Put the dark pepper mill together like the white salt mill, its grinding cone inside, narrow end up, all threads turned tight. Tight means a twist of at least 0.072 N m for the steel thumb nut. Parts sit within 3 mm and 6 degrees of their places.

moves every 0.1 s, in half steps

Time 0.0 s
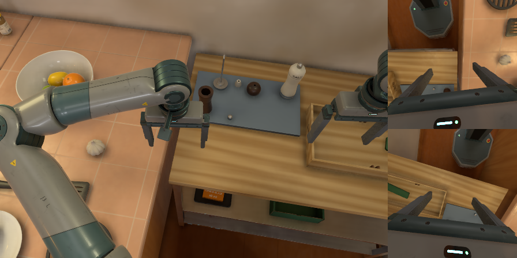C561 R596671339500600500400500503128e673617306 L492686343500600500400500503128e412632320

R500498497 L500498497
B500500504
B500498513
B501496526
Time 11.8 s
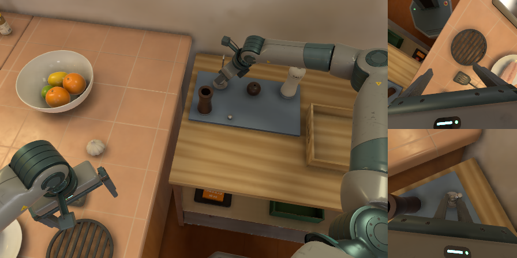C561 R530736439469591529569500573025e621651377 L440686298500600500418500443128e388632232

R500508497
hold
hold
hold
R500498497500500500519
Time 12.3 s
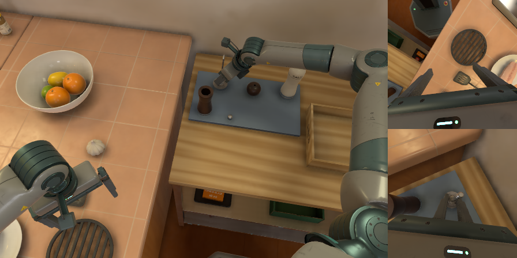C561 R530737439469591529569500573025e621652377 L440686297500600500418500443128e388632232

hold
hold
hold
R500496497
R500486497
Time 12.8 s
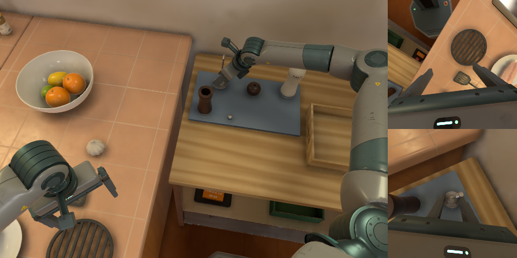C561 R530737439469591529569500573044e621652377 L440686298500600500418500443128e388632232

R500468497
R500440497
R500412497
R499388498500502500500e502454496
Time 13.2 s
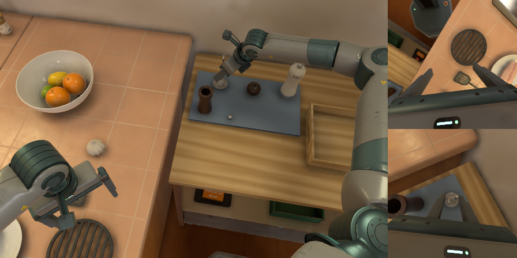C561 R530727439469590529569500572044e623649377 L440686298500600500418500443128e388632232

R499374498499504498500e499448496
R499366498499506498500e497446495
R498366494499506498500e492446496
R486382473499508498500e488448496
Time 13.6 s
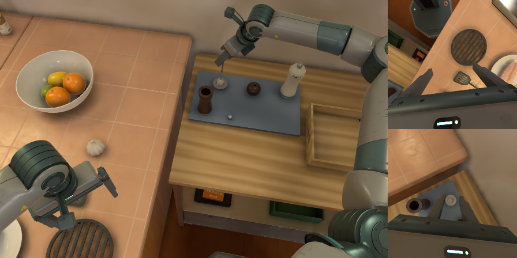C561 R530705439470591530571500570044e624640376 L440686297500600500418500443128e388632232

R472406449499510498532e482452498
R456452419499510498500
R447492403499510498500
R440526393499508498500
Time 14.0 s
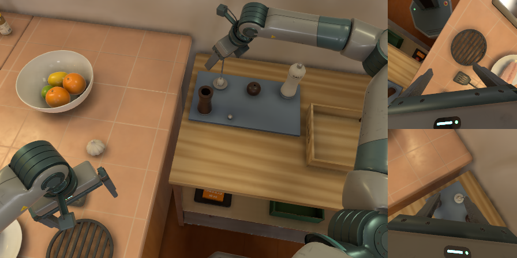C561 R522697426473591531575500566076e621633375 L440686297500600500418500443128e388632232

R441540395499508498500
R453554411499506498500e458504513
R465558432497506500500
R480552460
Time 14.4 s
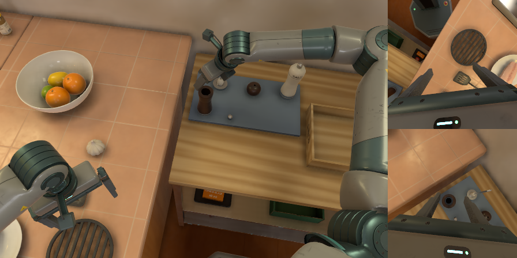C561 R514706411475592532578500562076e615634377 L440686297500600500418500443128e388632232

R491540480
R498524494
R500512497
hold
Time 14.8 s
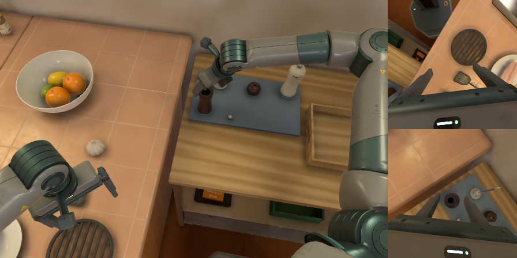C561 R513711410475592531578500562076e614636378 L440686298500600500418500443128e388632232

hold
hold
R503506498
R503516498
R503530498503500500500
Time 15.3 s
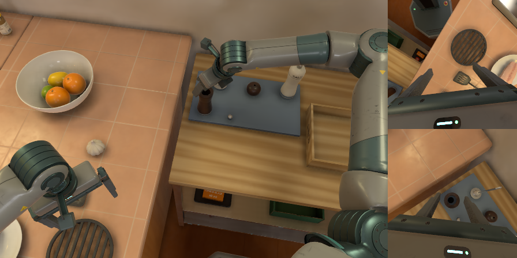C561 R513712410475592531578500562076e614637378 L440686297500600500418500443128e388632232

R502536499
R500532497
R500524497
R500514497
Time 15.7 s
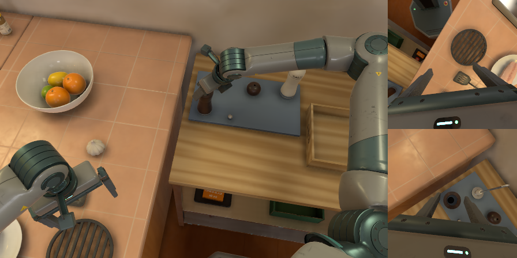C561 R514718410475591532578500562076e614640379 L440686297500600500418500443128e388632232

hold
R500502497
hold
hold
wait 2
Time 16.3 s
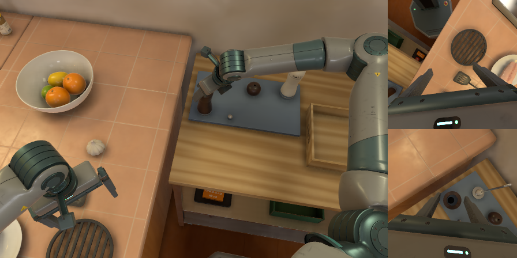C561 R513719410475591532578500562076e614640379 L440686297500600500418500443128e388632232

R502498499500498500460
R502498499500498500460
R502498499500500500460
R500498497500500500490
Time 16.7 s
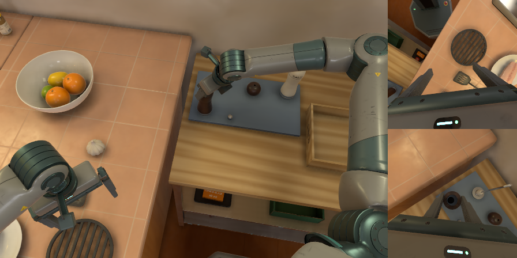C561 R514719410475591532578500563052e614640379 L440686297500600500418500443128e388632232

R500496497500500500490
R500486497500500500490
R500468497
R499438498e499468496
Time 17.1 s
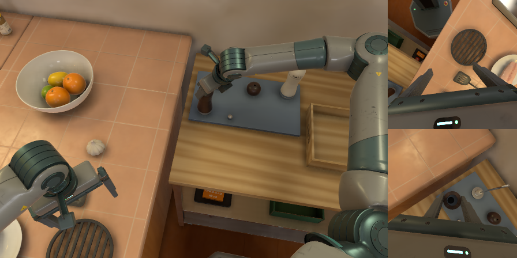C561 R514717410475591532578500563052e614640379 L440686298500600500418500443128e388632232

R500410500e500456493
R505384507500504500500e505448489
R510372515500506500500e506448488
R519370531500508500500e504450488
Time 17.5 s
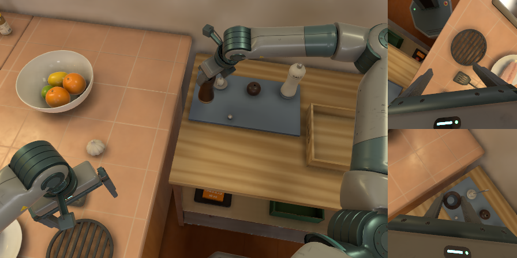C561 R514698412475591532579500561052e615631377 L440686297500600500418500443128e388632232

R526376545500510500500e504454488
R535386561500510500500e506462488
R543396575501512502500e505468489
R551410587501512502500
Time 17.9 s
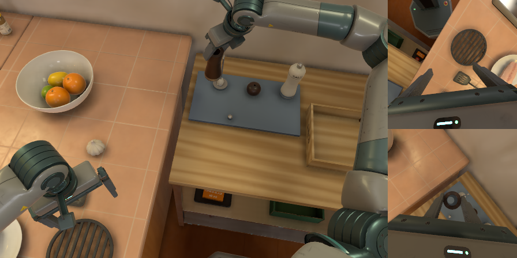C561 R520681421477591533582501557052e617624374 L440686297500600500418500443128e388632232

R552424593502510499500
R549448588502508499500
R544474577502506499500
R530498550
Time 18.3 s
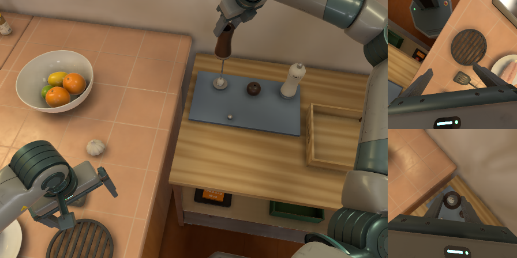C561 R529671438479592534585501552052e617622374 L440686298500600500418500443128e388632232

R516514523
R506516505
R500510497
hold
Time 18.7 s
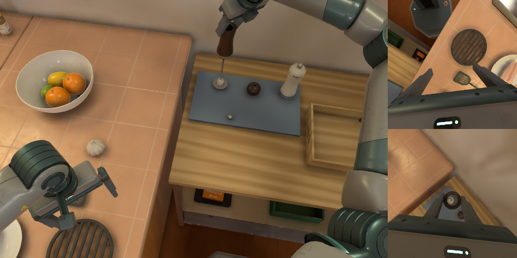C561 R530673440479591535586500552052e618624374 L440686298500600500418500443128e388632232

hold
R500498497
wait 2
R500510497
R500526497
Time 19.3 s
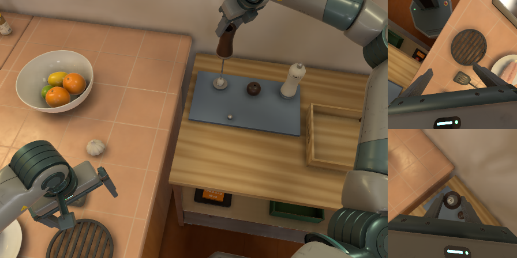C561 R530675440479591535586500552052e618624374 L440686297500600500418500443128e388632232

R500558497
R500586497e503532508
R500610497e504542509
R500622497e502548510
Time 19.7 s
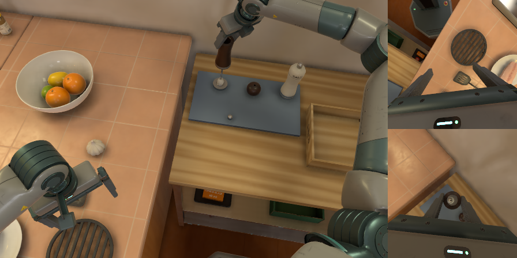C561 R530690440479591535586500552052e619629375 L440686298500600500418500443128e388632232

R500622497e500548510
R500612497
R500592497
R502572496
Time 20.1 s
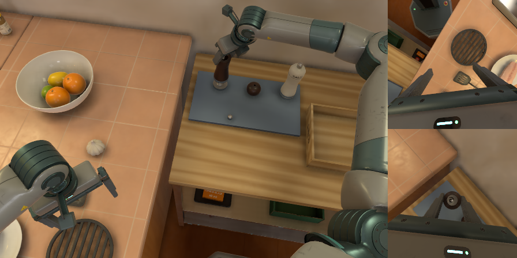C561 R530709440479591535586500552052e619637377 L440686298500600500418500443128e388632232

R500552497
R502538496
R500522497
R500512497
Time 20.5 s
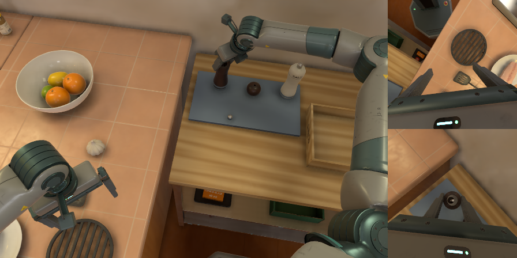C561 R530716440479591535586500552052e619641377 L440686298500600500418500443128e388632232

hold
hold
hold
R500500497500502500519
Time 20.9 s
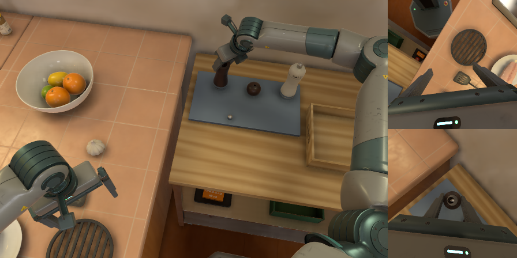C561 R530716440479591535586500552052e619641377 L440686297500600500418500443128e388632232

hold
hold
hold
R500490497
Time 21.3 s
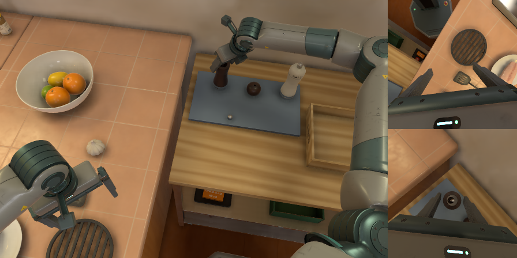C561 R530717440479591535586500551071e619641377 L440686298500600500418500443128e388632232

R500478497
R502456496
R505428497500506500500
R520408493500516500500
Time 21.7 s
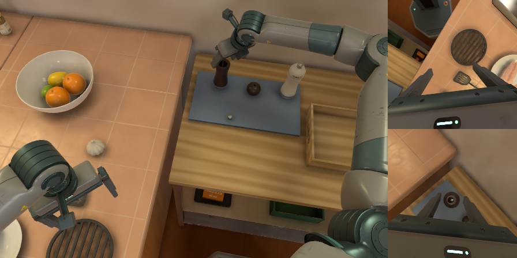C561 R530709440480591535587500549071e620639377 L440686298500600500418500443128e388632232

R540404487500528500500e518458487
R564426480500538500506e532464483
R582460474499544498500
R594498474499546498500
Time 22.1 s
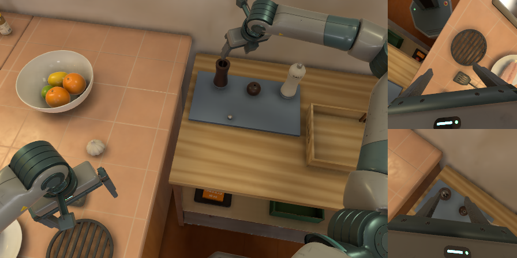C561 R541698437488591539596500529077e625633374 L440686297500600500418500443128e388632232

R594524474499544498500
R589544474497544500500
R580556476497544500500
R570574478499544498500
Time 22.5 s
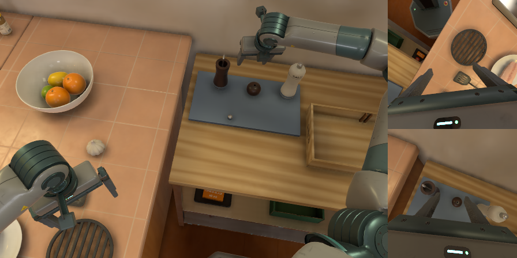C561 R556705433498592540600501503077e634636371 L440686297500600500418500443128e388632232

R560592480499544498500e508530501
R543600485499536498500e493528507
R525596490500522500500
R510580493500510500500
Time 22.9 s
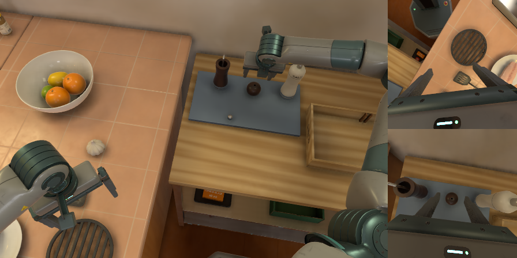C561 R563722431506592539599500484077e635642371 L440686298500600500418500443128e388632232

R502556496
R500534497
R500516497
R500506497
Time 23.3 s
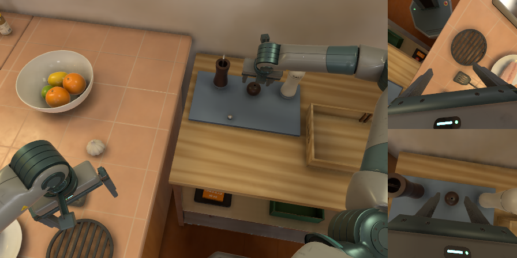C561 R563729431507592539599500483077e635645372 L440686298500600500418500443128e388632232

hold
hold
hold
R500508500
R500520500
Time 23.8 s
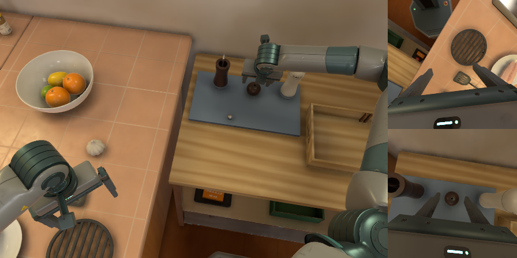C561 R563730431506592539599500483077e635645372 L440686297500600500418500443128e388632232

R500540500
R500550500
R502546499500498500500
R500534497
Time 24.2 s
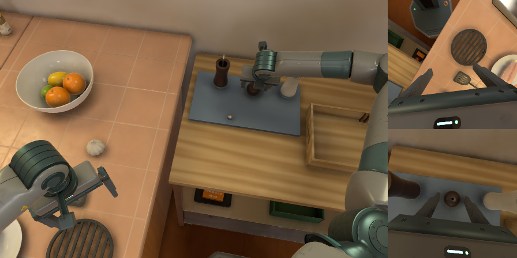C561 R563738431506592539599500484077e633648373 L440686298500600500418500443128e388632232

R500520497
R500510497500500500500
hold
hold
hold
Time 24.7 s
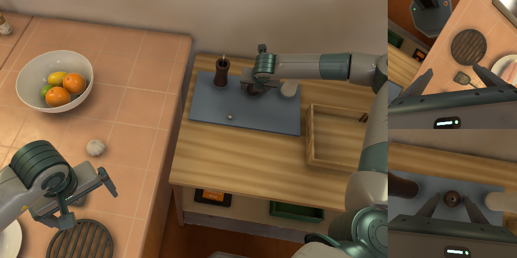C561 R564740431506592538599500484077e633649373 L440686298500600500418500443128e388632232

R499496498500500500460
R499496498500500500460
R499496498500500500460
R500498497500500500460
R500496497500500500490
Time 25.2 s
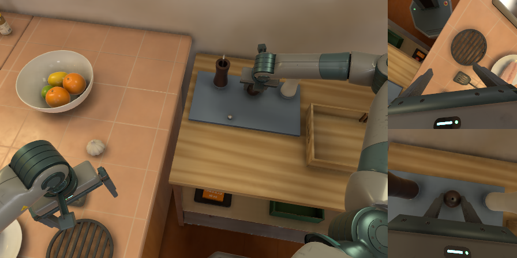C561 R563740431506592538599500484053e633649373 L440686298500600500418500443128e388632232

R500486497500500500490
R499470498502500499490e494484502
R499444498e499472498
R499418498500498500500
